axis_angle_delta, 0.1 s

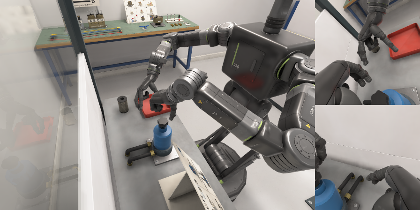R 502 -64 180, -8 64 -77, 99 12 0, 96, tips 15 -10 124, 23 103 125, 6 104 126, -10 40 66, -21 39 59. L 491 75 246, 0 0 -100, -42 91 0, 58, tips 15 -10 124, 24 -84 126, 6 -84 125, -10 -40 66, -22 -39 60. Base. Camera 680 515 709, -26 -70 -66, -94 34 0

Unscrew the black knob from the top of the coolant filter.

right position: 0.0 0.0 0.0; gripper: 9.6; thumb: 0.0 0.0 0.0; index: 0.0 0.1 0.0; middle: 0.0 0.0 0.0; ring: 0.0 0.1 -0.1; little: 0.0 0.0 0.0
left position: 0.1 0.0 -0.4; gripper: 5.8; thumb: 0.0 -0.1 0.0; index: 0.0 0.0 0.0; middle: 0.0 0.0 0.0; ring: 0.0 0.0 0.0; little: 0.0 0.1 -0.1
base: 0.0 0.0 0.0
